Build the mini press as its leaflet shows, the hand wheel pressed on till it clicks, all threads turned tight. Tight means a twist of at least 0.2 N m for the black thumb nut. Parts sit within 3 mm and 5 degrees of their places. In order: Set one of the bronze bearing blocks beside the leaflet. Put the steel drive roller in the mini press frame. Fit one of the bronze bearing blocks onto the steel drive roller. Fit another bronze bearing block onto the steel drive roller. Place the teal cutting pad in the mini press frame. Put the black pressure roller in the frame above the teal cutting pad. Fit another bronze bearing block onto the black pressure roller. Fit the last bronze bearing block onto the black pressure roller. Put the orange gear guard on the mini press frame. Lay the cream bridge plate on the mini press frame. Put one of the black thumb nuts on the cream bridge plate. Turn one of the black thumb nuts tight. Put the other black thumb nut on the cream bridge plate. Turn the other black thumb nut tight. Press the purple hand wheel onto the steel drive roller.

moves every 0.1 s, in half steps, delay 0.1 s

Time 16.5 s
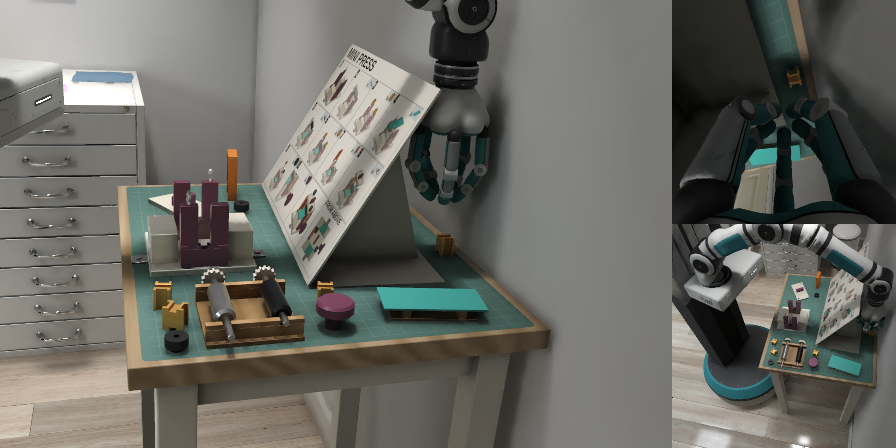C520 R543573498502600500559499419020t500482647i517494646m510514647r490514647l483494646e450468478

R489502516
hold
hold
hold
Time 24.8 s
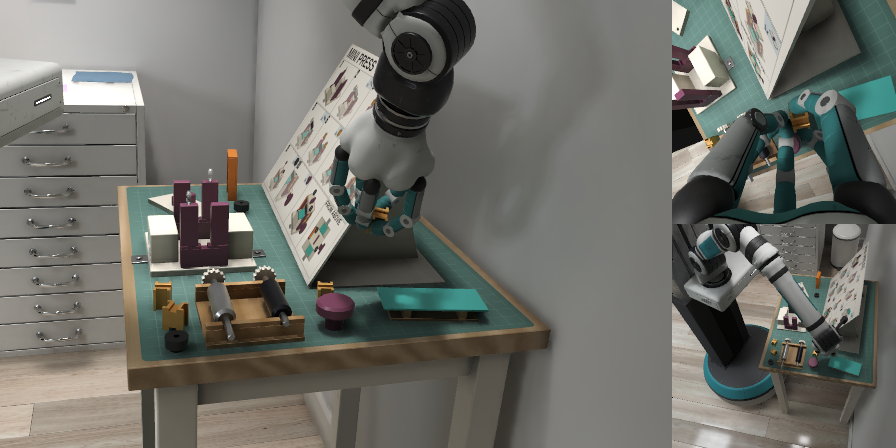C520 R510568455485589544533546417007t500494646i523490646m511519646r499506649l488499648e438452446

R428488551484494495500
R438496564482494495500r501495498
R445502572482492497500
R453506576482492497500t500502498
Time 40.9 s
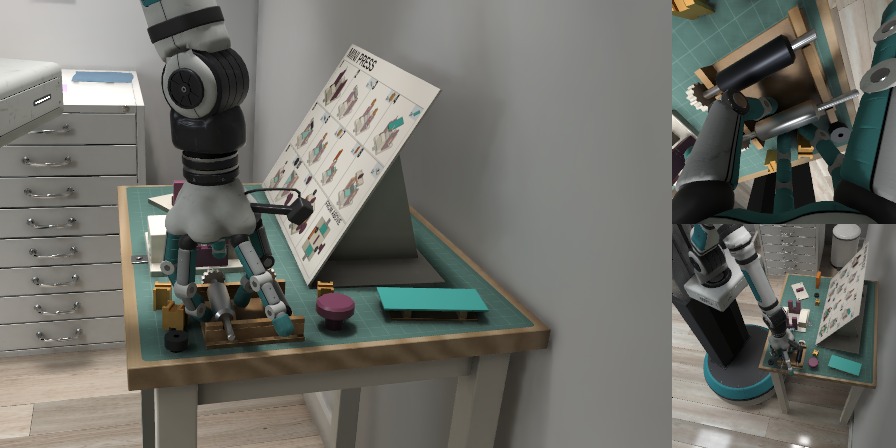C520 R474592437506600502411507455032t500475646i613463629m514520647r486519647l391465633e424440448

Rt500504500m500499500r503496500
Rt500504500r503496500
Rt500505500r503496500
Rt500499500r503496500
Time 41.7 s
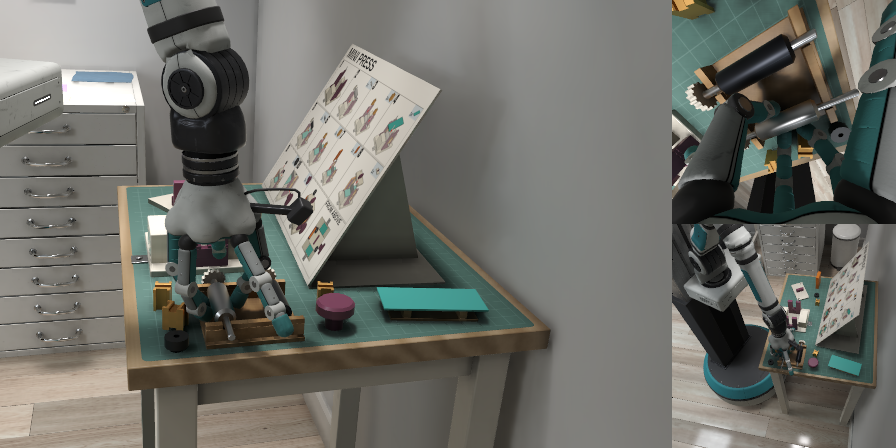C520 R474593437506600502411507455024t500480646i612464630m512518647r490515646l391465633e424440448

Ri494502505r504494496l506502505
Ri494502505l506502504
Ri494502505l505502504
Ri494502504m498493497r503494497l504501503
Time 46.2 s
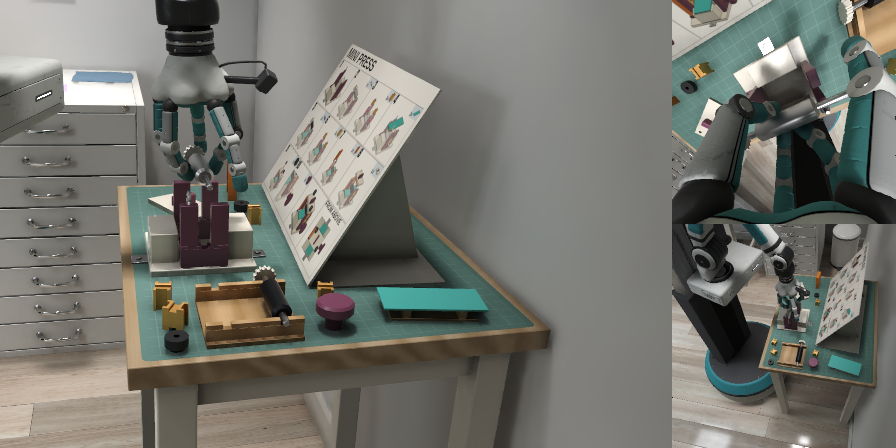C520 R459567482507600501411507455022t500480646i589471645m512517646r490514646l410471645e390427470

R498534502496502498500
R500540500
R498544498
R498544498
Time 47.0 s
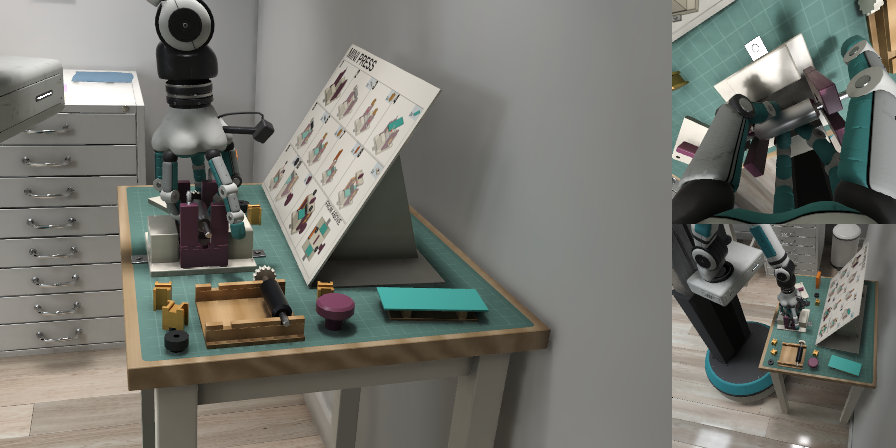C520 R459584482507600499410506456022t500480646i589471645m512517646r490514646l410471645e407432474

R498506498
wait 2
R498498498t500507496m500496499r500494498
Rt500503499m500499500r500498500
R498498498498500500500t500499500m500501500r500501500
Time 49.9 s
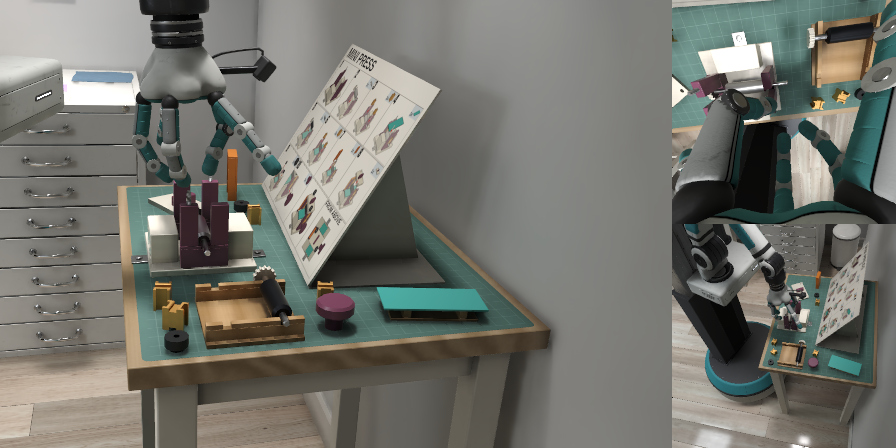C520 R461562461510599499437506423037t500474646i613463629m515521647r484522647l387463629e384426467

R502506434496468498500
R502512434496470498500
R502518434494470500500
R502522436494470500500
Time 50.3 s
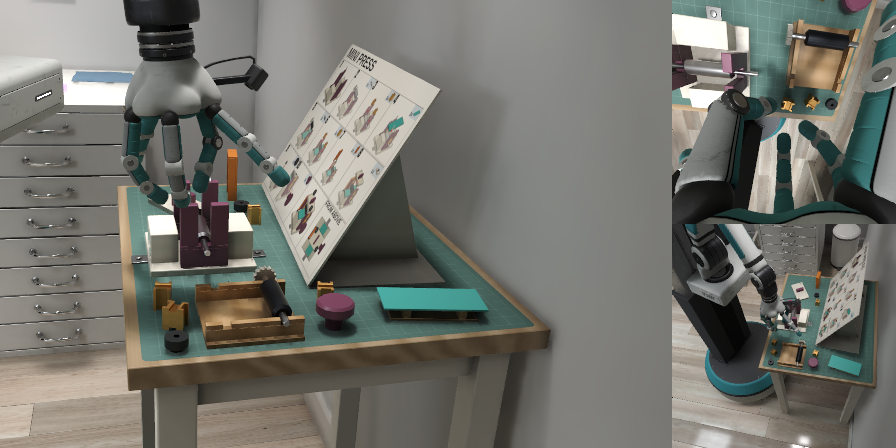C520 R462564447512599499457504410037t500474646i613463629m515521647r484522647l387463629e388427464

R502530438494468498500
R502538442494468498500
R500550452496472498500
R499558464496476498500
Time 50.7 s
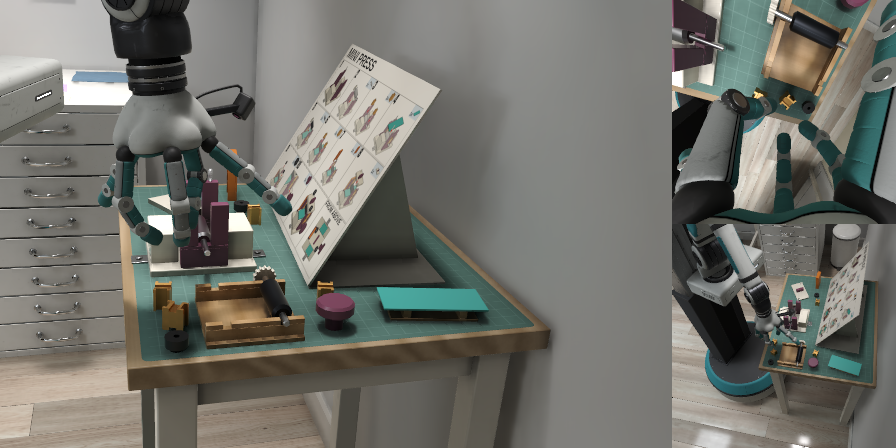C520 R463573434513599499478502402037t500474646i613463629m515521647r484522647l387463629e398429458

R501554478496482498500
R500544490498490500500
R498524498498496500500
hold
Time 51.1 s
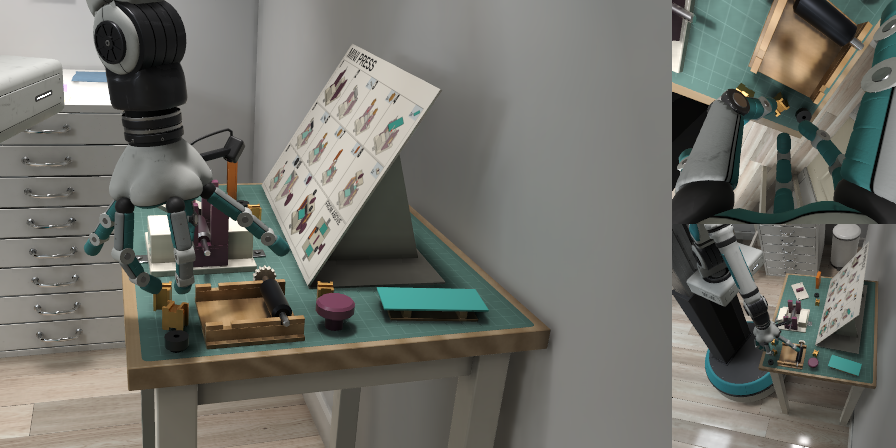C520 R463583431513599499487500401037t500474646i613463629m515521647r484522647l387463629e407433453

hold
hold
R496512500500502500500t500501500m499498500r501498500
R496528500500504500500t500502499m499498499r502498499
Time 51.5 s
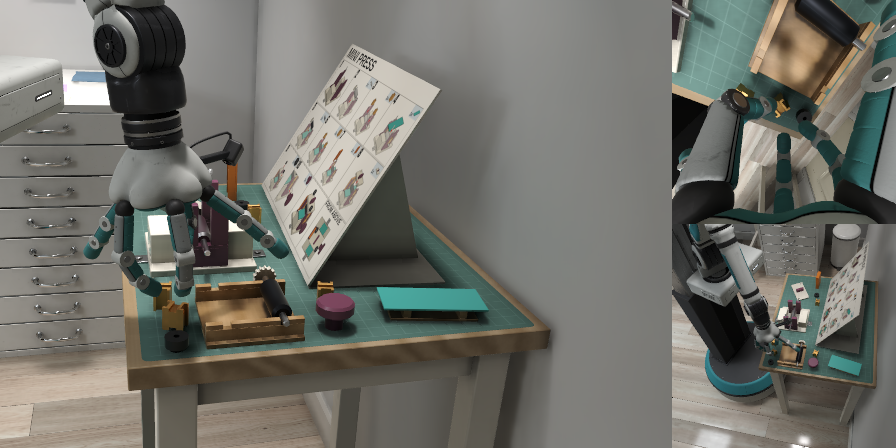C520 R463584432514599498487500401036t500474646i613463629m515521647r484521647l387463629e408433453

R498534500t500505498i496501503m497495498r503496498l504501503
R498534500t500499500i501500500m500499500r501500500l501500500
R498528500t500502499i500500501m498498499r501498499l501500501
R498520500t500504499i497501503m497497499r503497499l503501503
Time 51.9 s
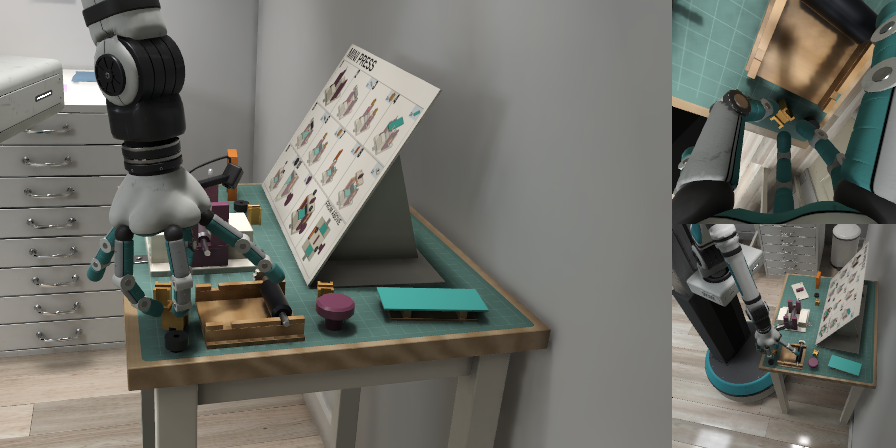C520 R463591432513599498486500401031t500476646i612463630m514518646r486519646l389464630e414437450

R498510500t500507497i494502505m496495497r504495497l505502504
Ri492503507r503495498l506502505
Rt500496502i505499495m502503501r498502501l496499496
Rt500494504i506498495m504505503r497504503l494498495
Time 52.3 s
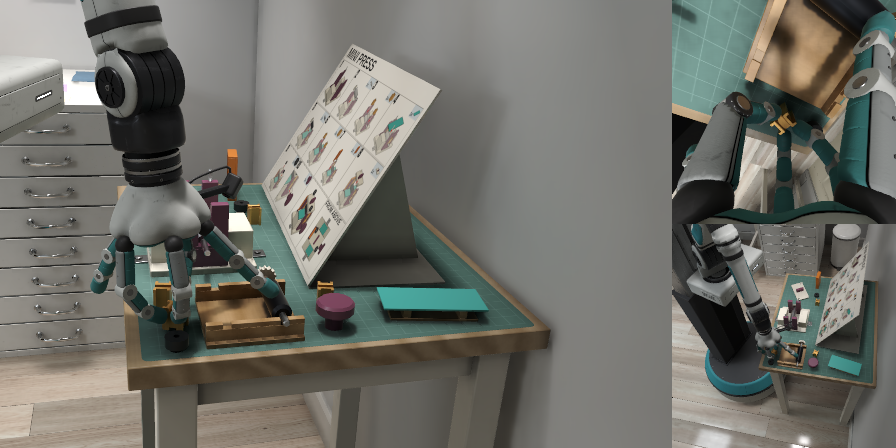C520 R463593432514599498486500401021t500481644i604466637m511515644r489515644l393465634e415438450

Rt500493503i509497492m503503503r498503503
Rt500497501m499498501r501498501
Rr503496500
Rm497496500r503496500
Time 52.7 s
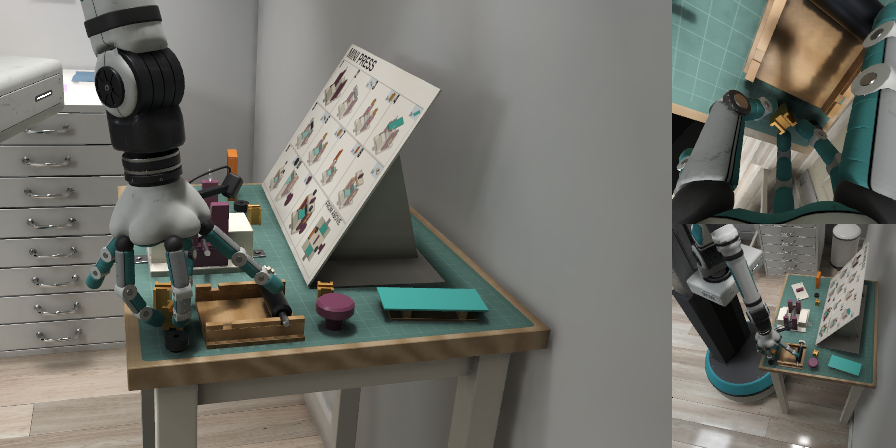C520 R462592432514599498486500401028t500475647i610464632m512517647r488516647l387463629e415438450

Rm497496500r503496500
Rm497496500r503496500
Rm497496500r503495500
Rm497496500r503495500
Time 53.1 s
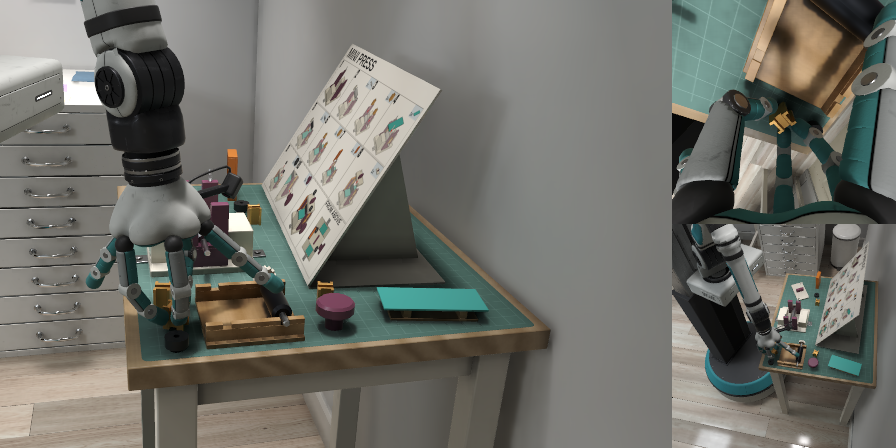C520 R462592432514599498486500401021t500475647i610464632m509513647r491512647l387463629e415438450

Rm497496500r504495500
Rm496495499r504495499
Rm496495499r504494500
Rm496495500r505494501
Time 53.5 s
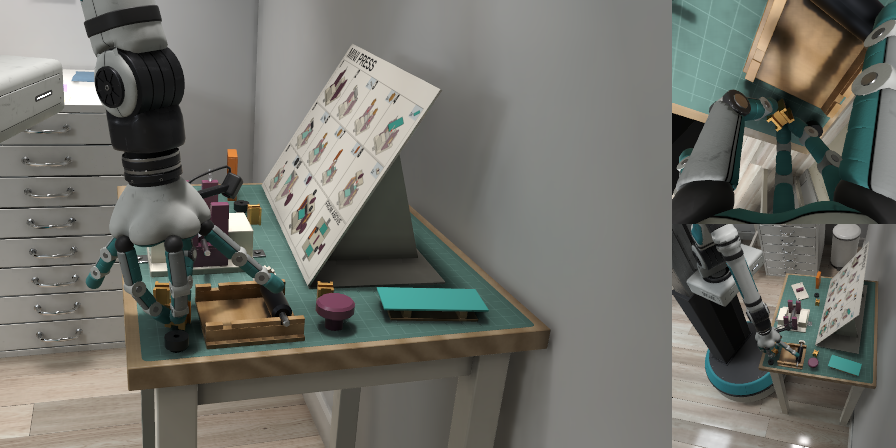C520 R462592432514599498486500401015t500475647i610464632m507508647r493508648l387463629e415438450

Rm495495502r503497501
Rt500503499m495495500r505496496
R498500500t500509496i500500499m494493493r508491492l504501503
Rt500515493i497501503m491490488r511488489l506502505
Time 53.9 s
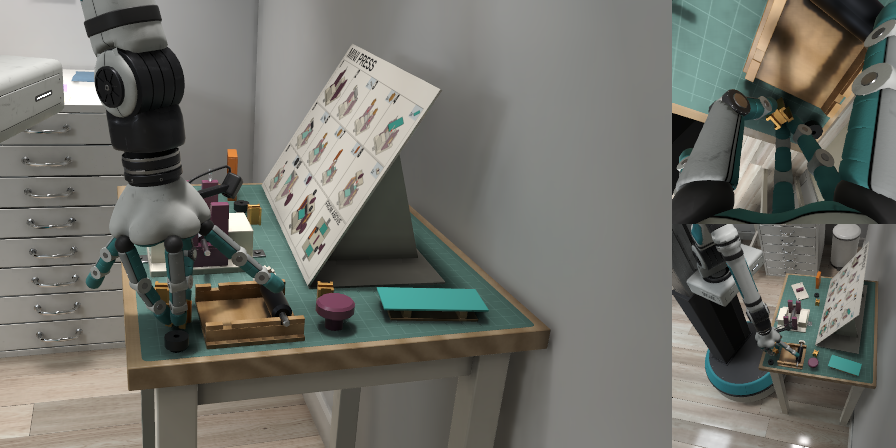C520 R462593432514599498486500401012t500474647i610464632m506506650r494505649l388464630e415438450

Rt500516492i494502505m490489487r511487489l506502505
Rt500516493i494502505r511487491l506502505
Ri494502504m490489491r511486492l506502505
Rt500515493i495502504l506502504
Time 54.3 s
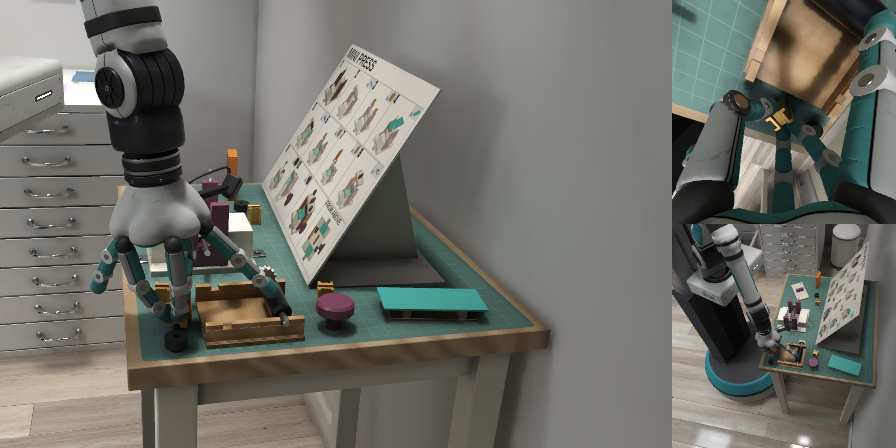C520 R462593432514599498486500401011t500476646i603467638m507506647r495506649l395466636e416438450

Rr511484490l506502504
R498496500i495501503r511484489l506502504
R498476500i499500501l507502504
R498454502l507502504
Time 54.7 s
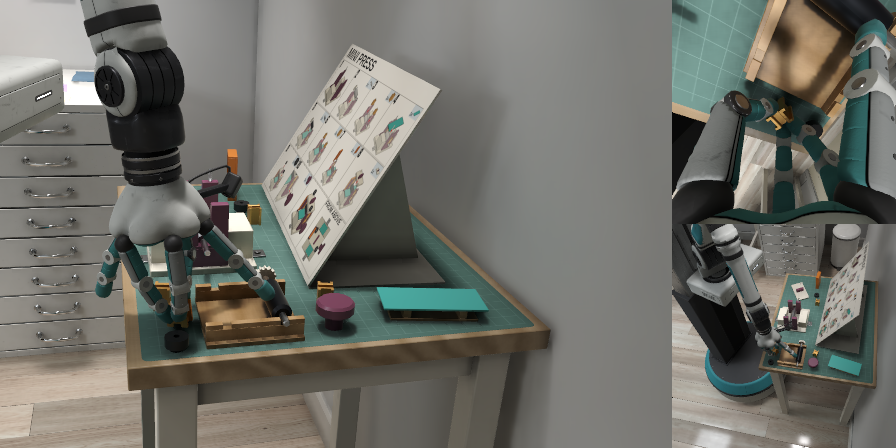C520 R462591432514599498486500401011t500476646i598468641m507506647r496505650l403468641e414437451

R498430508500496500500i499500501l507502504
R497414520500492500500i499500501l505502503
R494412544500488500500i499500500l504502502
R492420568502484500500
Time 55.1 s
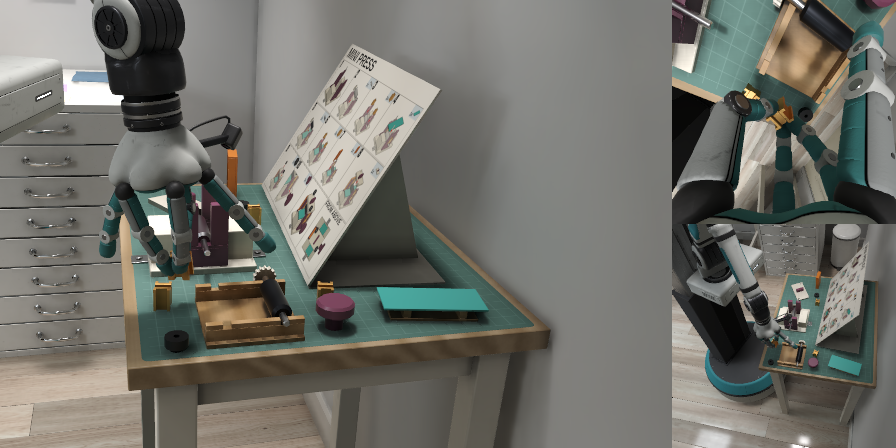C520 R462574437514599498491500400011t500476646i598468641m507506647r496505650l409471644e398429459

R491432586502482500500
R493446596502482500500i504499498r510483488
R492460602500482500500
R490472608502480502500
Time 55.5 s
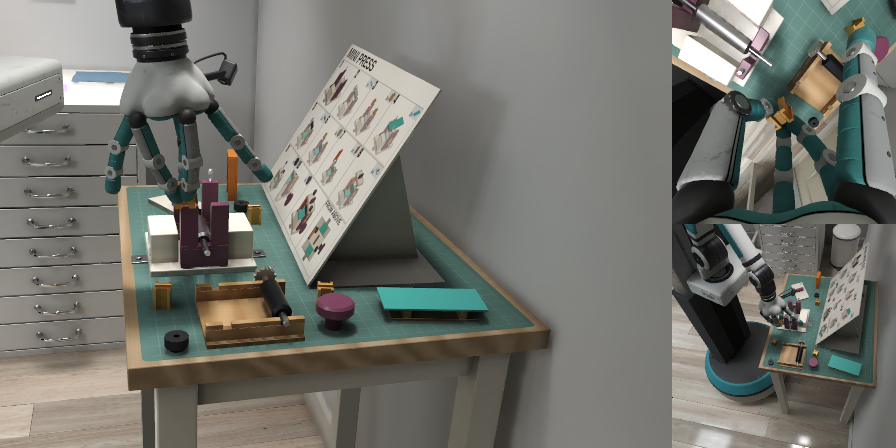C520 R460562457514599500504499400010t500476646i597468642m507506647r496505650l411471645e382426467

R490480610502480500500
R490488610502480500500i499500500
R490496604502480500500
R493504592504482500500i498501501
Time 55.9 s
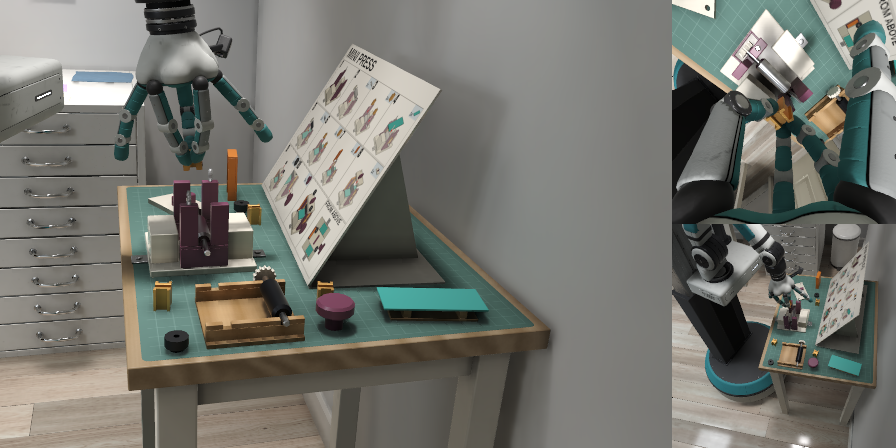C520 R457559480514599501519499402010t500476646i598468641m507505647r496505649l411471645e377425468

R493518572504484500500i496502502
R496528552502484500500
R497532528502490500500t500514493i495502502r510483488
R500530508i495501502
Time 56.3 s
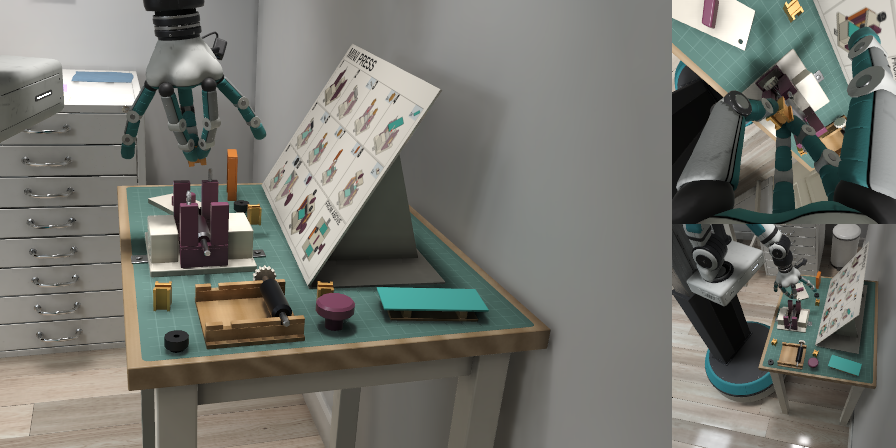C520 R456564492514599503529499404010t500476646i594470643m507505647r496505649l411471645e383426471

R498518500i495501502
hold
hold
hold
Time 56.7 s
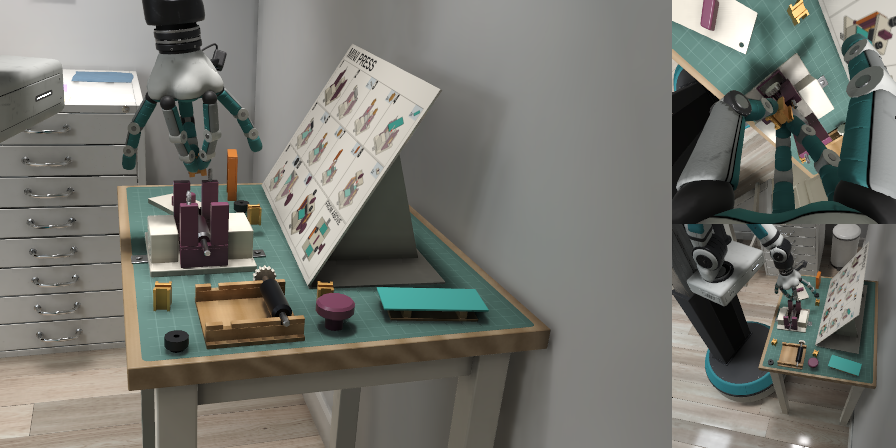C520 R456567493513599504529500404010t500476646i589471645m507505647r495505649l411471645e385426471

R500500496500500504500
R502502492496498510500
R504504488493498516500
R504504488493500516500
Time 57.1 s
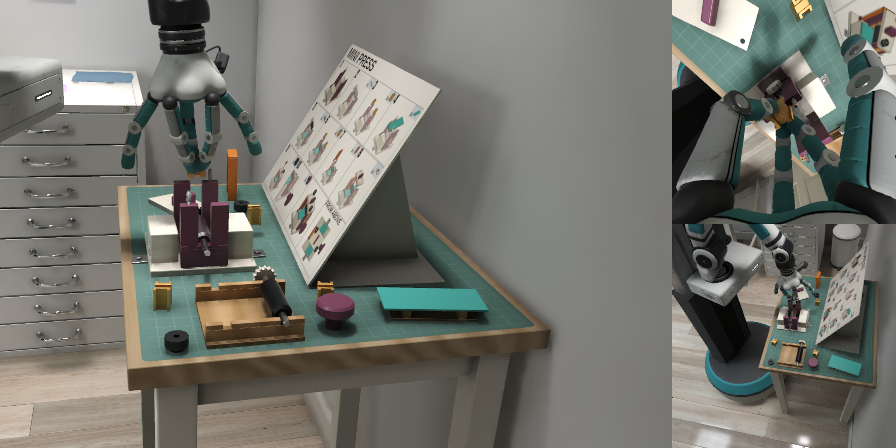C520 R456567492507600501530499405010t500476646i589471645m507505647r495505649l411471645e389427472

R500506492498500510500r511482487
R498508496
R500508498
R498508500
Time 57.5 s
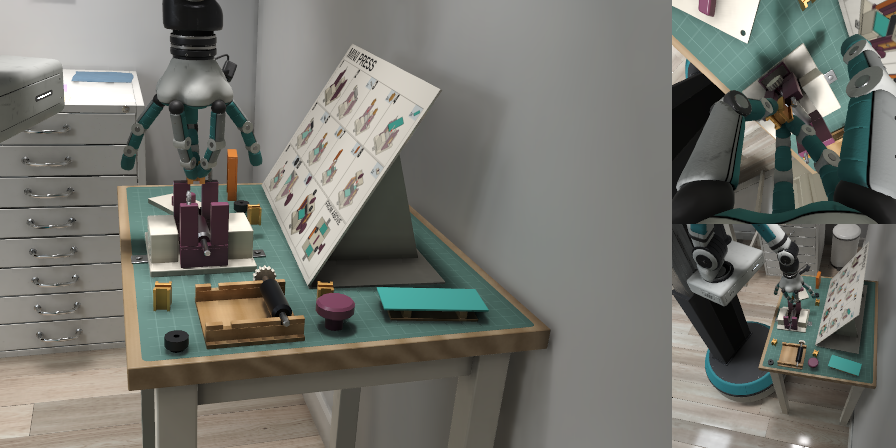C520 R457569491502600500530500405010t500476647i589471645m507505647r495505649l411471645e393428473

R498510500
R498510498
R498508498
R498508498
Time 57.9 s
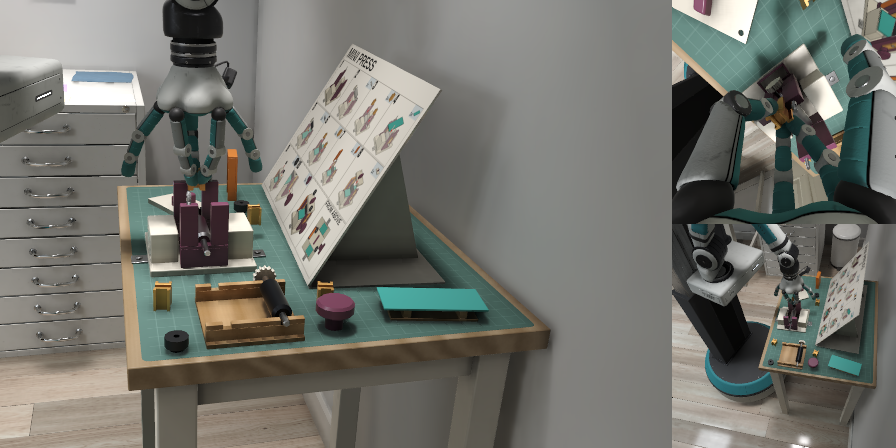C520 R457572491502600500530499405010t500476647i589471645m507505647r496505649l411471645e395428474

R498510498
R498510498
R498508500
R498508500
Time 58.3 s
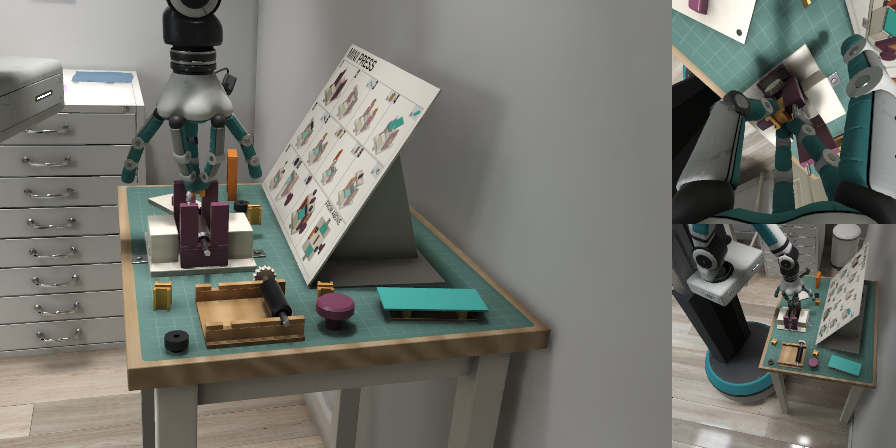C520 R457574491502600500530499405010t500476646i589471645m507505647r496505649l411471645e398429474

R498510498t500514494r510481487
R498510498
R498508500
R498508500
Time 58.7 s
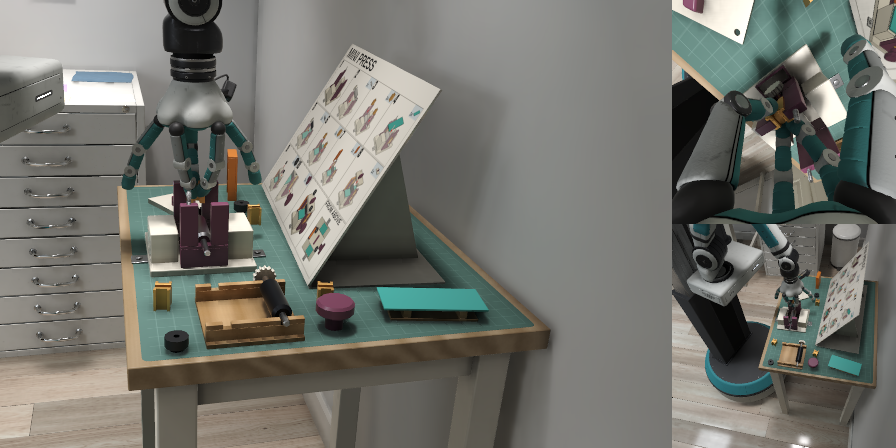C520 R457576491502600500530499405010t500475647i589471645m507505647r495505649l411471645e400430475

R498510500
R498510500
R498510500
R498510500
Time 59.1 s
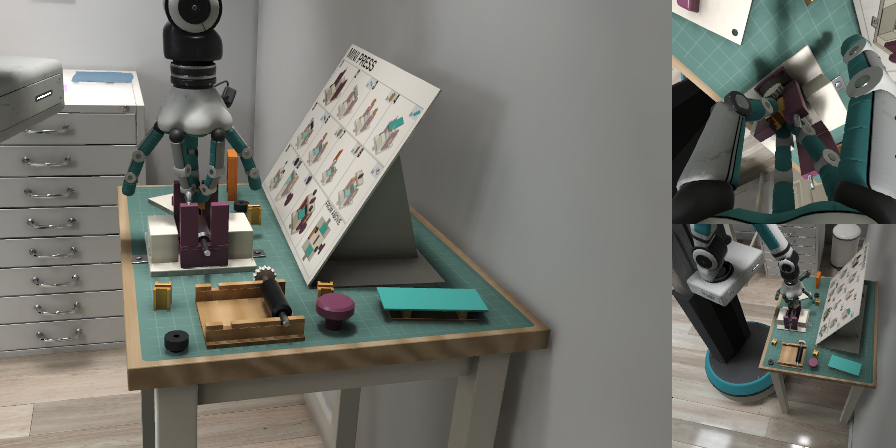C520 R457579491502600500530499405010t500475647i589471645m507505647r495505649l411471645e402430476

R498508500
R498508500m490490491r510480486
R498510500
R498510500
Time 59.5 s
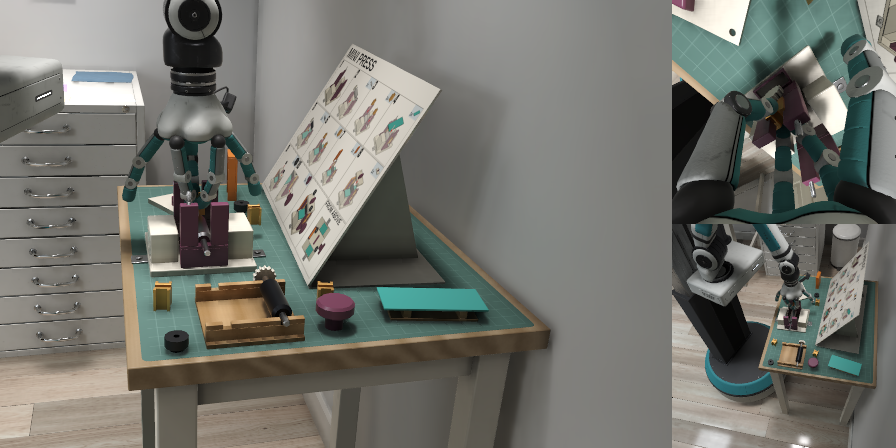C520 R457581491502600500530499405010t500475647i589471645m507505647r495505649l411471645e405431476

R498510500
R498508500
R498498498
R498498500
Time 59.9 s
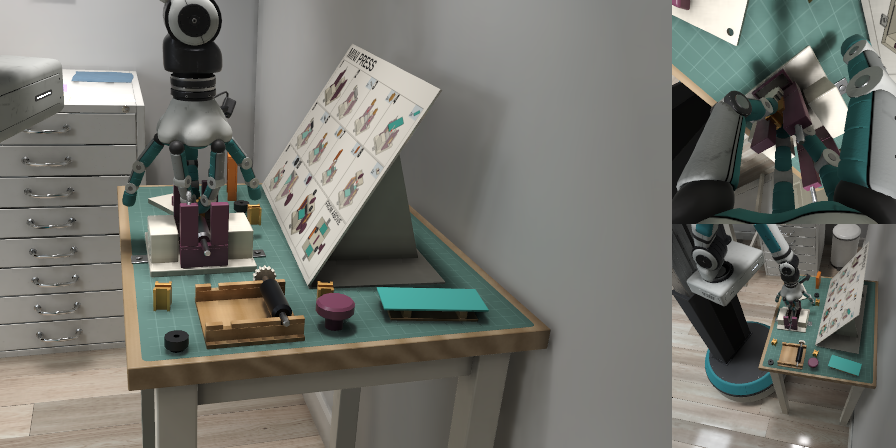C520 R457582491503600500530499405010t500475647i589471645m507505647r495504649l411471645e405432477

hold
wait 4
R498502500
R498506500
hold
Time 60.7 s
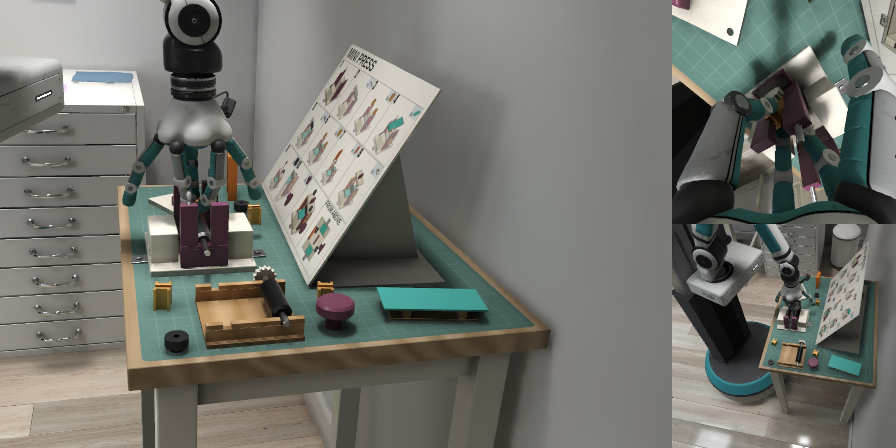C520 R457582491503600500530499405010t500475647i589471645m507505646r495504649l411471645e406432477

R498498500
hold
hold
hold
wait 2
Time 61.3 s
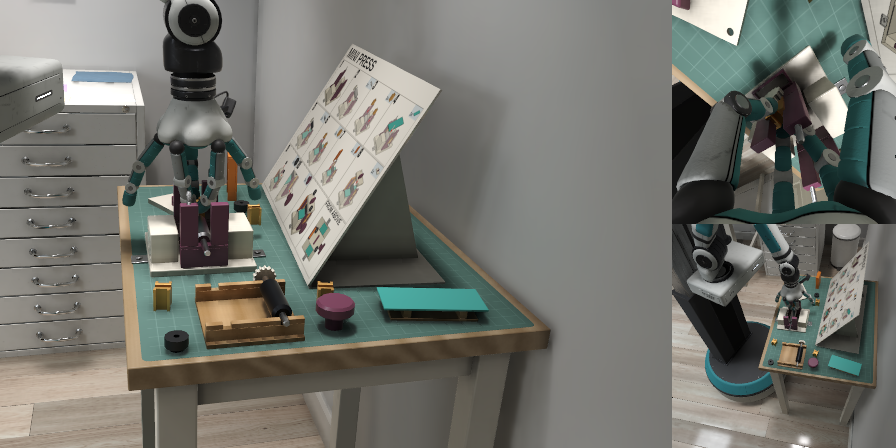C520 R457582491502600500530499405010t500475647i589471645m507505646r495504649l411471645e405432477

R498500500
R498504500
R498506500
R498508500
R498498500
hold
Rt501514493r510479486
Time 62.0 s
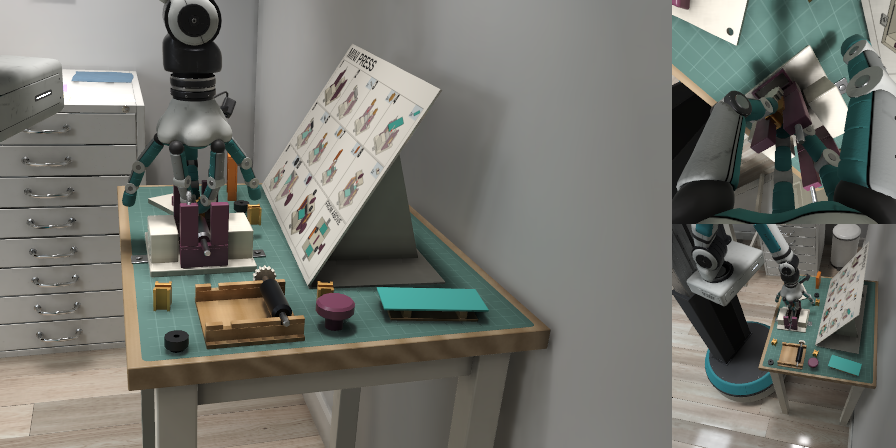C520 R457582491502600500530499405010t500475647i589471645m507505646r495504649l411471645e405432477

hold
hold
hold
R498502500
R498506500
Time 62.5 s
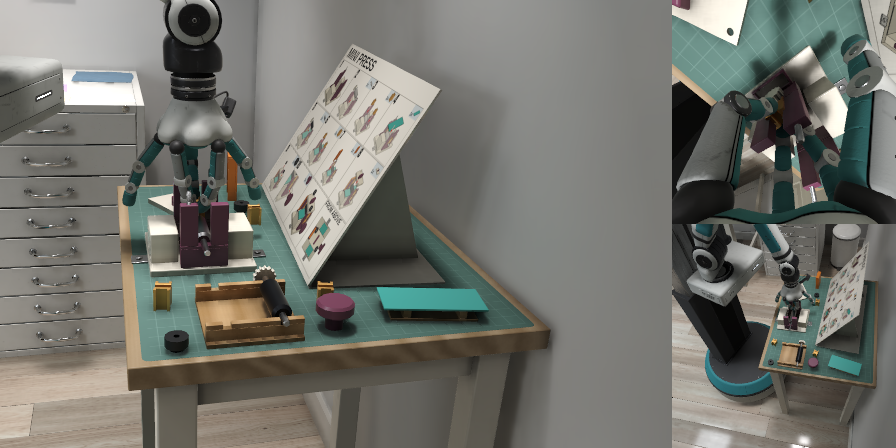C520 R457582491502600500530499405010t500475647i589471645m507505646r495504649l411471645e405432477

R498508500
R500498498
R498498500
hold
